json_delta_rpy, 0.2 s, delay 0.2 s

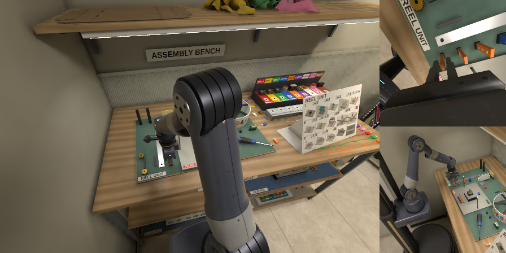R 449 122 65, 0 0 -100, 100 -2 0, 19. Base. Camera 21 134 688, 69 -18 -70, -25 -97 0

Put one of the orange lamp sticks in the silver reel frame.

{"arm": {"grip": 0.00}}
